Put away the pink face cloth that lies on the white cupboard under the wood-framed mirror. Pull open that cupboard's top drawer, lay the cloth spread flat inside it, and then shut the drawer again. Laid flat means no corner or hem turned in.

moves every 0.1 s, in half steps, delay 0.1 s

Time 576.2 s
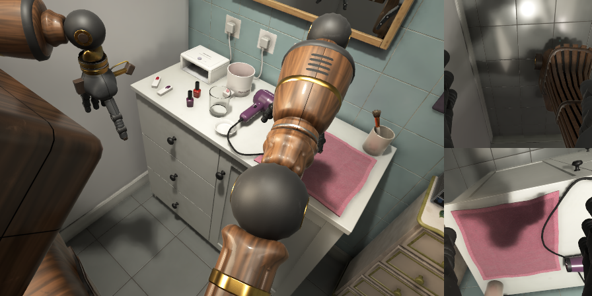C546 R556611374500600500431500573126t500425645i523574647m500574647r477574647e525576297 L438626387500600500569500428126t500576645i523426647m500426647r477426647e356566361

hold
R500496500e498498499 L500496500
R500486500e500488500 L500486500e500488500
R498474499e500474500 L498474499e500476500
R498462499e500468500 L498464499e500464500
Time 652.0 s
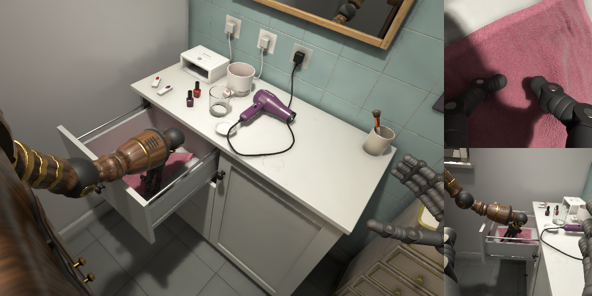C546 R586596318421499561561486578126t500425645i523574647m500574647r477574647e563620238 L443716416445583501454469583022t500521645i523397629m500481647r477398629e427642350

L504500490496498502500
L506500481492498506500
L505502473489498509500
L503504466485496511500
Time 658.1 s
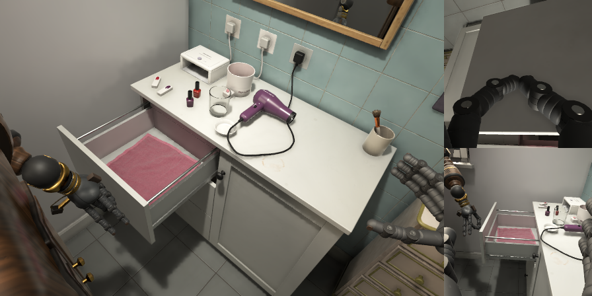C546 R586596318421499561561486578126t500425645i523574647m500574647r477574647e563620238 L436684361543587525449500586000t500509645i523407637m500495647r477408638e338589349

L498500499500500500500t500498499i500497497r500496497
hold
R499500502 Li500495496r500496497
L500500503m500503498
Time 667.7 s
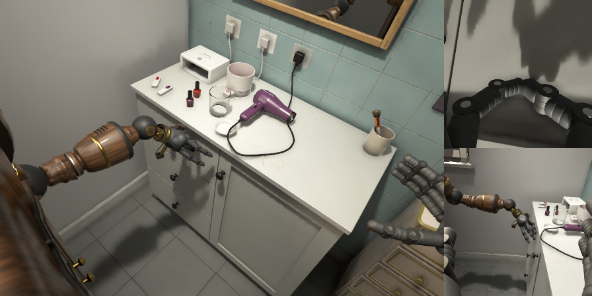C546 R586596317421499561561486578126t500425645i523574647m500574647r477574647e563620237 L493688430566564539449500586000t500511639i523418643m500500641r477417643e397645344

L466490460t500510502i500488493m500489501r500487492
L454478447t500528505i500486491m500465507
R498498496 L452466440t500530505i500484488m500462507r500485489
L458460445t500522503m500472504r500489492
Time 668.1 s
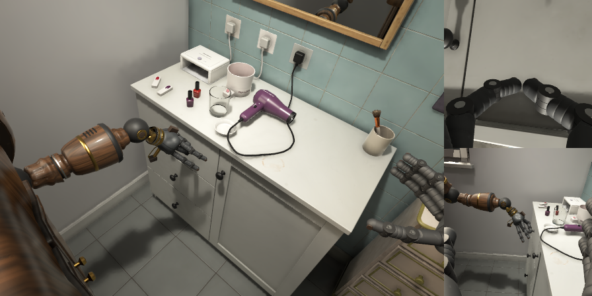C546 R586596318421499561561486578126t500425645i523574647m500574647r477574647e563620238 L487685423566564539449500586011t500518641i523408638m500490643r477409638e387644341

L465460454t500510501i500492493m500489500r500492494
L472466465t500502500i500496496r500496497
L478476473t500499501i500496496m500501500
L487486484
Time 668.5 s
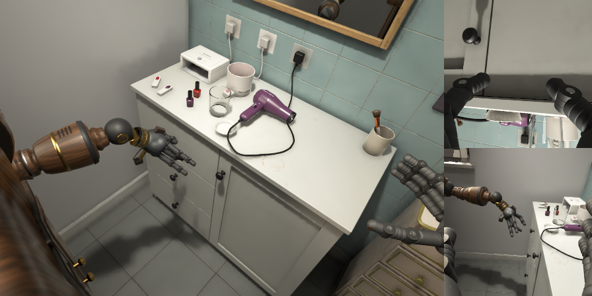C546 R586596318421499561561486578126t500425645i523574647m500574647r477574647e563620238 L479677413566564539449500586058t500539644i523401632m500463647r477398629e371637340

Lt500498501i500498498m500502500
Lm500502499
Lt500498500
hold
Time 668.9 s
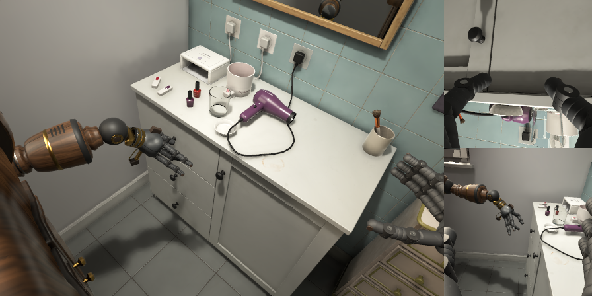C546 R586596317421499561561486578126t500425645i523574647m500574647r477574647e563620238 L477675411566564539449500586054t500537645i523402633m500465647r477397629e368635340

L497498500i500495495
hold
Lt500499500m500501500
hold
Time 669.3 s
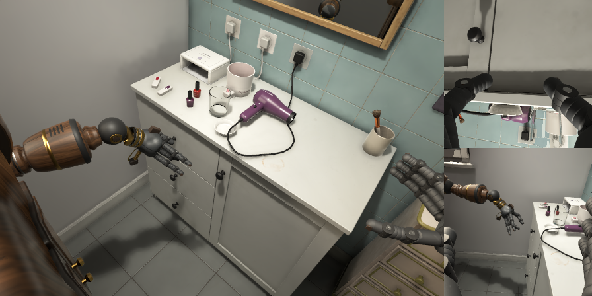C546 R585596318421499561561486578126t500425645i523574647m500574647r477574647e563620238 L476675411566564539449500586052t500536645i523402633m500466647r477397629e367635340

R503500500
hold
hold
hold
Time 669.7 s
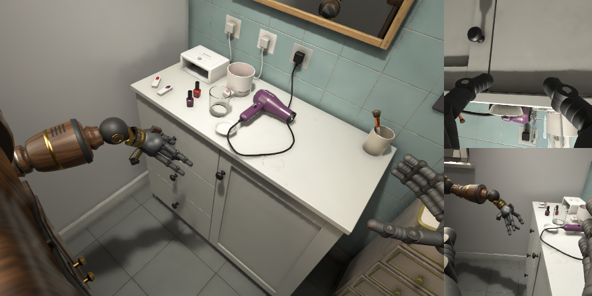C546 R586596318421499561561486578126t500425645i523574647m500574647r477574647e563620238 L477675411566564539449500586051t500535645i523402633m500467647r477397629e368635340

hold
hold
hold
hold
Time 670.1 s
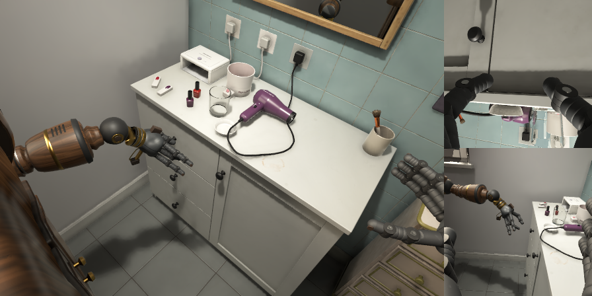C546 R586596318421499561561486578126t500425645i523574647m500574647r477574647e563620238 L477675411566564539449500586051t500535645i523402633m500467647r477397629e368635340

hold
hold
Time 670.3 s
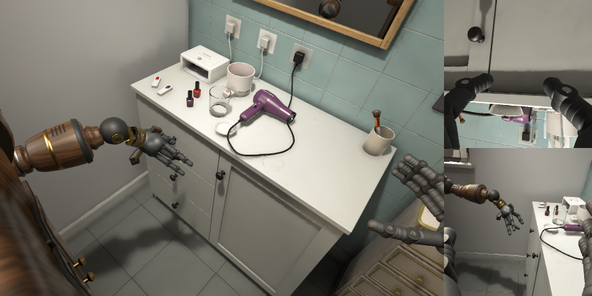C546 R586596318421499561561486578126t500425645i523574647m500574647r477574647e563620238 L477675411566564539449500586051t500535645i523402633m500467647r477397629e368635340

hold
hold
hold
hold
hold
R496498499
hold
L497500500
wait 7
L501498498
done
